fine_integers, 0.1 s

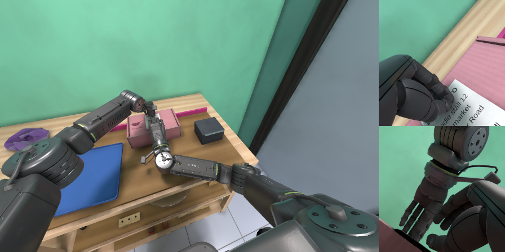R 614 -18 122, 93 0 -37, 37 0 93, 14, tips 13 26 104, 17 53 105, 4 53 105, -11 53 102, -23 55 92. L 717 -29 103, 10 -12 -99, -93 34 -13, 0, tips 12 -38 103, 18 -44 106, 3 -42 104, -10 -42 102, -23 -44 92. Base. Camera 131 -28 525, 70 -25 -67, -33 -94 0
61397,-1827,12164,14847,14852,9969,1424,1309,2592,10407,1726,5285,10491,357,5266,10499,-1054,5295,10168,-2311,5485,9186,71692,-2864,10330,-17780,25603,-2408,0,1199,-3826,10303,1846,-4380,10566,346,-4166,10381,-1042,-4189,10220,-2339,-4414,9188,0,0,0

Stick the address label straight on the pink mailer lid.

61591,-1855,11988,14865,14840,9941,1437,1283,2532,10409,1724,5292,10490,359,5274,10497,-1052,5302,10165,-2340,5439,9185,71679,-2914,9609,-17817,25652,-2373,0,1287,-4263,10149,1768,-3899,10392,399,-4018,10447,-1043,-4229,10222,-2321,-4497,9188,-19,-20,0
